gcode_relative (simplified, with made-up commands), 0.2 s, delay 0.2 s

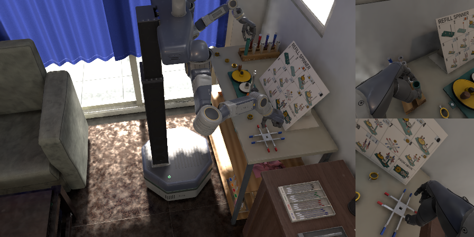R 433 -358 908, 0 -1 -100, 100 1 0, 40, tips 15 9 124, 15 84 126, 7 44 74, -10 41 66, -22 39 59. L 516 299 956, -8 -46 -88, -99 16 0, 10, tips 15 -29 124, 15 -64 126, 6 -44 74, -10 -40 66, -21 -39 59. Base. Camera -152 -1248 2069, 9 65 -75, 99 -15 -2

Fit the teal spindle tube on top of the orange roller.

T1 G91 G1 X0.0 Y0.0 Z0.0 A0.0 B0.0 C0.0 S39.6
T2 G91 G1 X0.1 Y-0.1 Z9.5 A0.0 B0.0 C0.0 S0.0
T2 M100 (thumb) 0.9 -6.8 -3.1
T2 M100 (index) 1.4 6.1 -3.1
T2 M100 (ring) 0.0 0.0 -1.1
T2 M100 (little) 1.0 0.0 -1.0
